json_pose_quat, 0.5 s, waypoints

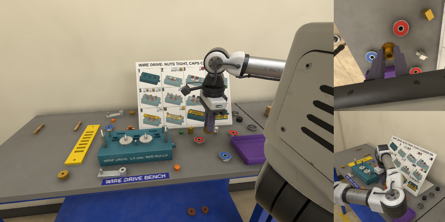R 598 -10 95, 0 -1 -100, 100 0 0, 17. Base. Camera 143 184 412, 88 -9 -47, -11 -99 -1
{"arm": {"position": [0.598, -0.010, 0.095], "rotation": [0.005, 0.707, 0.707, -0.002], "gripper": 0.017}, "base": [0.000, 0.000, 0.000]}

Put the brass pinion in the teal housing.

{"arm": {"position": [0.555, 0.157, 0.128], "rotation": [0.003, 0.707, 0.707, -0.002], "gripper": 0.000}}
